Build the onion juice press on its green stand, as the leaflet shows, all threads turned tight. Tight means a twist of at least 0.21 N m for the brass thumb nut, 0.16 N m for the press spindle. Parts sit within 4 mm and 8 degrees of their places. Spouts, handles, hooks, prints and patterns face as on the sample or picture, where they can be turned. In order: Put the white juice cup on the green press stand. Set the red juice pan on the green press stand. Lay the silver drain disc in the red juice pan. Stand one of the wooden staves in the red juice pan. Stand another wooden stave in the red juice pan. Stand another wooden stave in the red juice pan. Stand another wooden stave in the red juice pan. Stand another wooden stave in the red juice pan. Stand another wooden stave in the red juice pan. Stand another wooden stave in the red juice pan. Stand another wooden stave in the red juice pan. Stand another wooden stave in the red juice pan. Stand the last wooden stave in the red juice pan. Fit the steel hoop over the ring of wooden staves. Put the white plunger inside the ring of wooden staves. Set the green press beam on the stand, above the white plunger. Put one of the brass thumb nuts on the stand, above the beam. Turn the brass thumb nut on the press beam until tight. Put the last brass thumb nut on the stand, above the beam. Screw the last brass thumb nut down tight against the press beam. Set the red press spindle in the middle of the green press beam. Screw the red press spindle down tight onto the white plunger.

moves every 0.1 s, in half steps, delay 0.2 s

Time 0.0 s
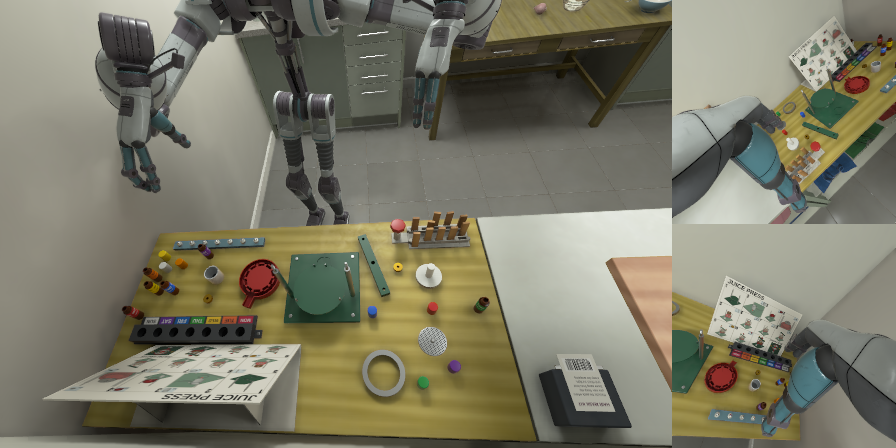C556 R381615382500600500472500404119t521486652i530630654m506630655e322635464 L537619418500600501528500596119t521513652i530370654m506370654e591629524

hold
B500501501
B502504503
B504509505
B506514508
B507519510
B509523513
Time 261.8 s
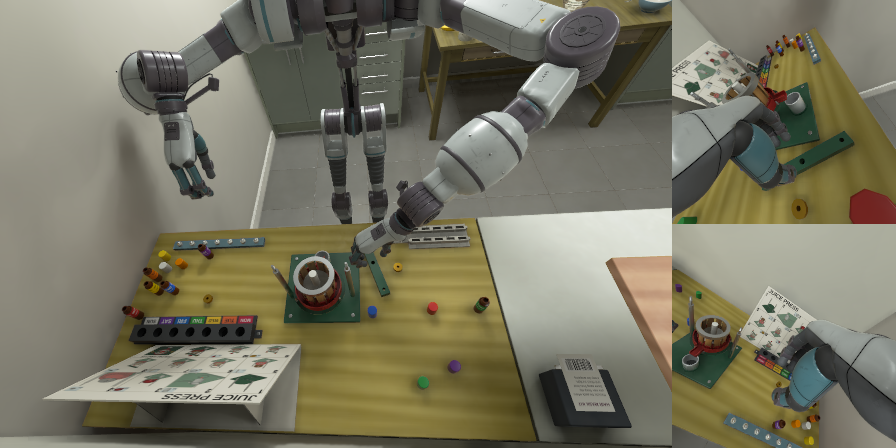C556 R398631379500600496499496400041t521527653i534589654m509588655e324627482 L499705359500600500596500529044t521474653i534409655m509409654e610596415

hold
hold
L500516500
L501534502
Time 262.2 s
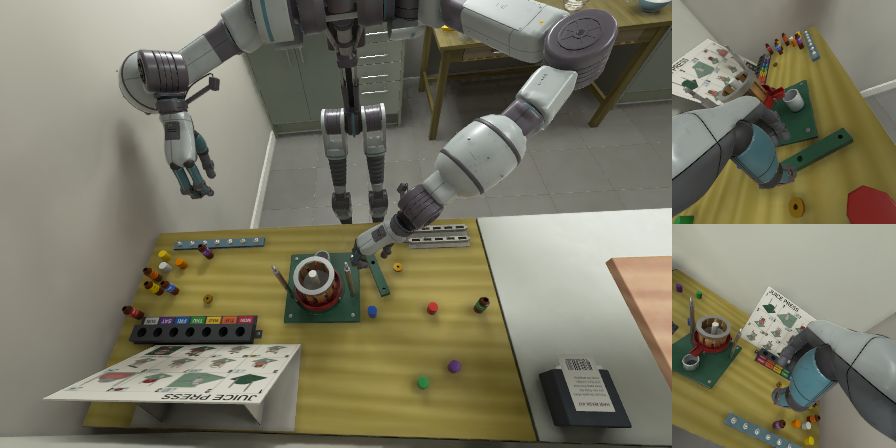C556 R398631380500600496499496400041t521527653i534589654m509588655e324627482 L499706359500600500596500529045t521474653i534409655m509409654e610596415

L501546502
L502544501e489522495
L500540500
L501532498
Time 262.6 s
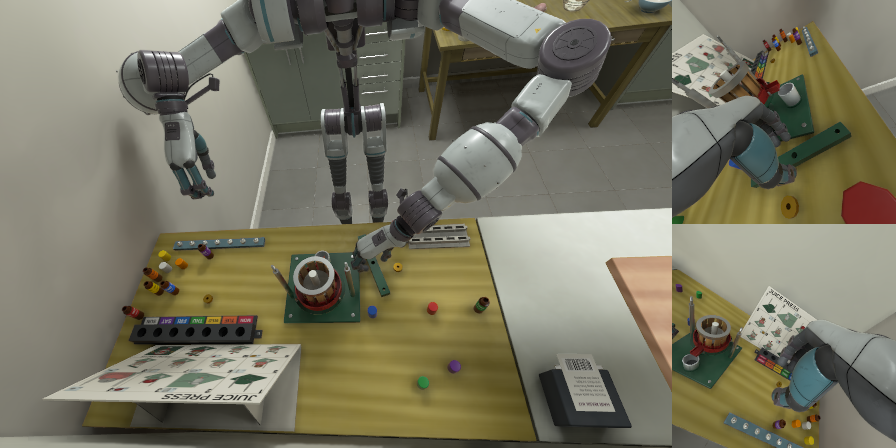C556 R398631380500600496499496400041t521527653i534589654m509588655e324627482 L500715360500600500596500529044t521474653i534409655m509409654e609601414

hold
L500504500
L500500500498502499500
hold
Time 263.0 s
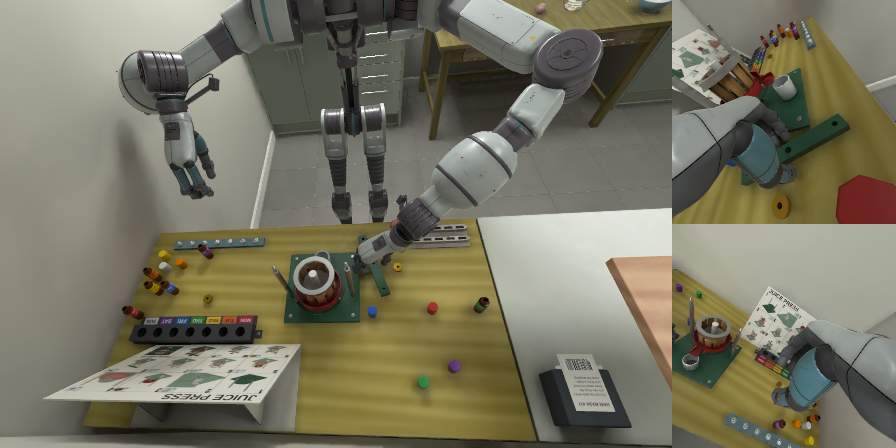C556 R398631380500600496499496400041t521527653i534589654m509588655e324627482 L500718359500600500596500529045t521474653i534409655m509409654e608603414

L500500500500500500500
Lt500498500i500502500m500501500
Lt500495500i500505500m500505500
Li500505500
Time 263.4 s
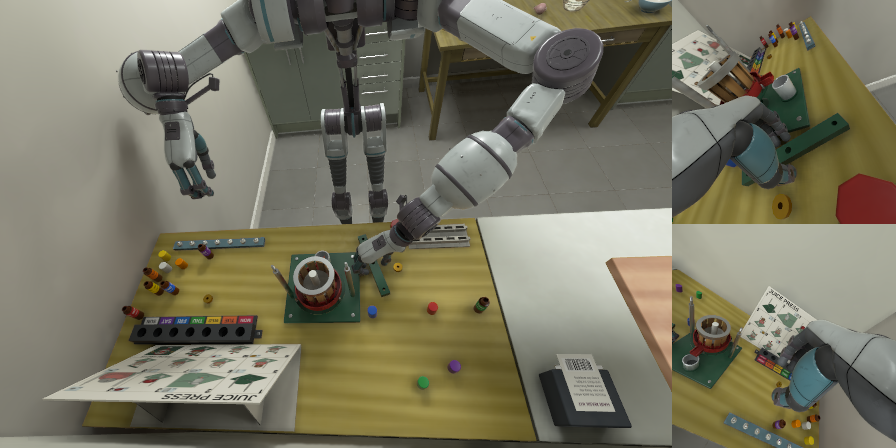C556 R398631380500600496499496400041t521527653i534589654m509588655e324627482 L500719359500600500596500529043t521473653i534411655m509410654e608604414

Lt500496500i500505500m500505500
Lt500496500i500505500m500505500
Lt500496500i500505500m500504500
Lt500496500i500505500m500505500
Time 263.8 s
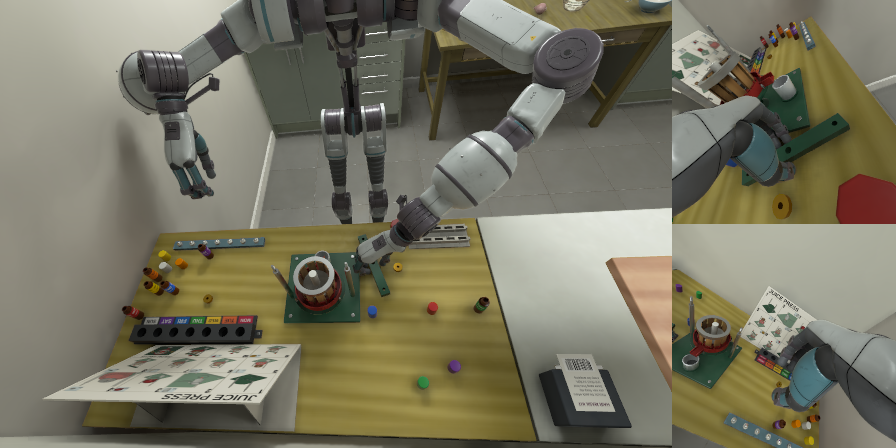C556 R398631380500600496499496400041t521527653i534589654m509588655e324627482 L500719360500600500596500529032t521468653i534417655m509416654e608604414

Lt500496500i500501500m500505500
Lt500501500i500501500m499500500
Lt501490497i499506498m500503498
Lt502479494i498512497m499508496
Lt503471491i498515496m499513495
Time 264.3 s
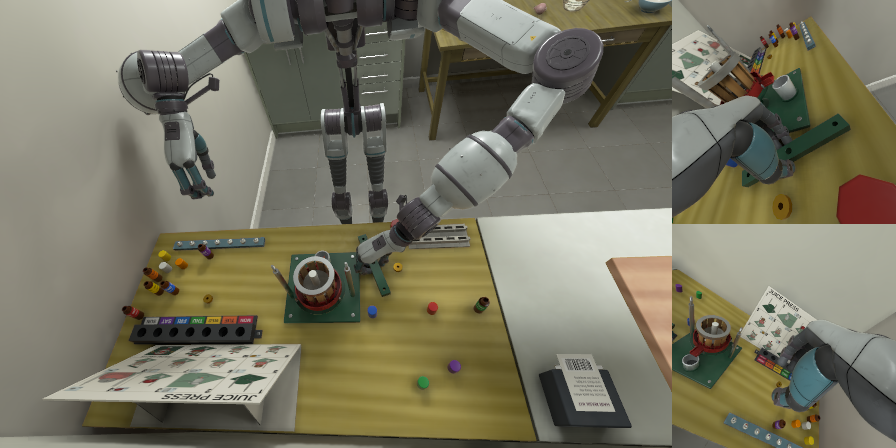C556 R398631380500600496499496400041t521527653i534589654m509588655e324627482 L500719360500600500596500529023t521464653i534420655m509420654e608604414

Lt503473491i498514495
Lt503472490i498515495m500513495
hold
Lt503473491
hold
L500498500
L500488500
L500476500
L500468500
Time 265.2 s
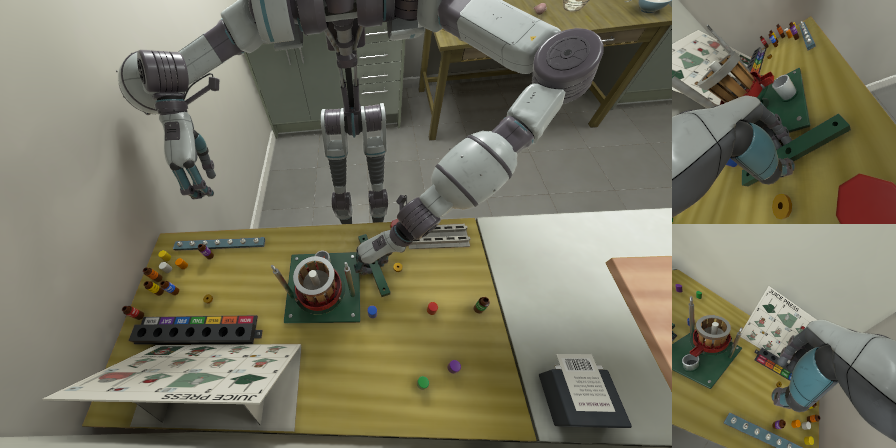C556 R398631380500600496499496400041t521527653i534589654m509588655e324627482 L500718360500600500596500529023t521464653i534421654m509420654e608603414

L499464502e506476502
L499458502e506472502
L500448500e509468505
L500426500e515460511
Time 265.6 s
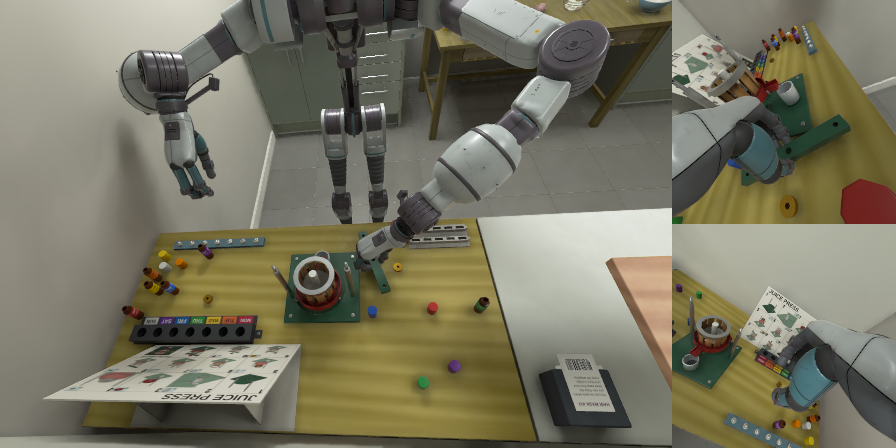C556 R398631380500600496499496400041t521527653i534589654m509588655e324627482 L500709359500600499596500529023t521464653i534421654m509420654e609599414

L499404502e519450514
L499386502e520442517
L499380502e519442518
L496378501502498501500e516442517
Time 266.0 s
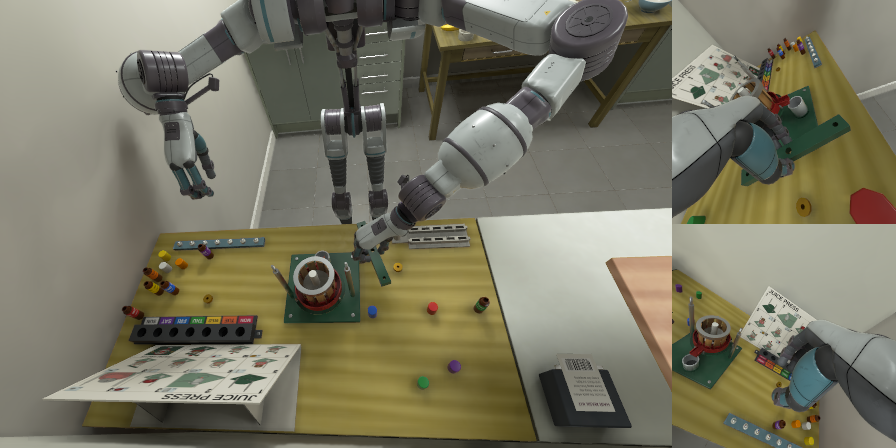C556 R398631379500600496499496400041t521527653i534589654m509588655e324627482 L500692359500600499596500529023t521464653i534421654m509420654e613588417

L491380495502492501500e508436515
L474392484502476501500e485422502
L455406476500462500500
L446436471500454500500e447422482
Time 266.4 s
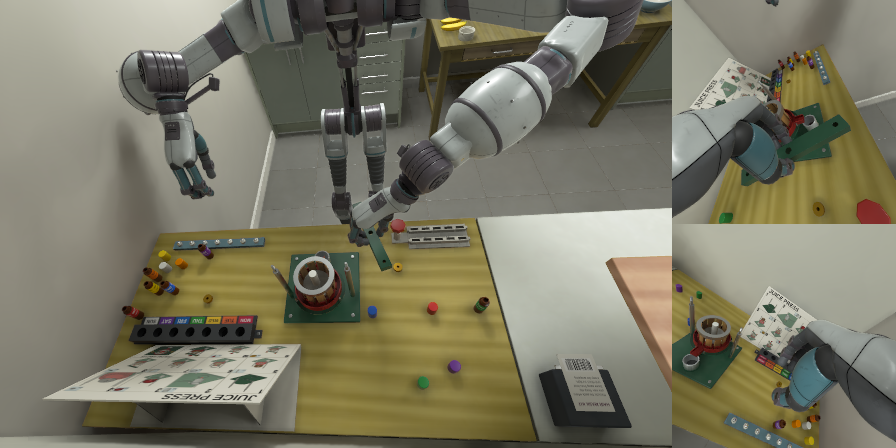C556 R398631380500600496499496400041t521527653i534589654m509588655e324627482 L496665357500600500592500540023t521464653i534421654m509420654e614574420

L444460471500452500500e453464477
L443472468500448500500e457508468
L438476462500442500500e447516461
L433474459499436502500e425500456
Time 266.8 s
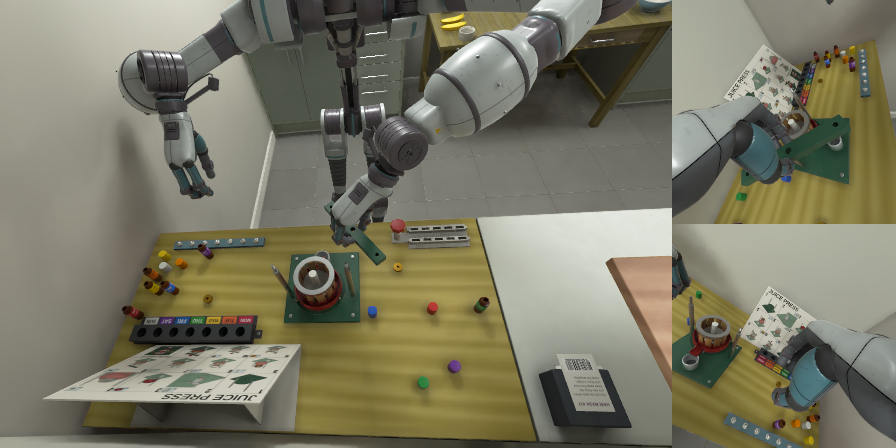C556 R398631380500600496499496400041t521527653i534589654m509588655e324627482 L486657352500600500574499567023t521464653i534421654m509420654e604565415

L427472459498434501500e407486455
L426478461498434499500e394486455
L429484464498438499500e391488459
L441496467498446499500e397494467
